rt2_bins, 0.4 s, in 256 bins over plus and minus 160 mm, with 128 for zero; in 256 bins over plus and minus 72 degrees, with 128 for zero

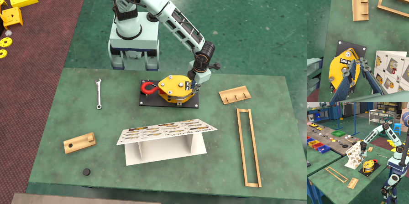R 364 372 160, 0 0 -100, 86 50 0, 16. Base. Camera 913 221 1096, -44 -5 -90, -7 100 -2

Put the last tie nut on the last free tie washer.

0 132 57 145 128 128 181 234 128 128 128
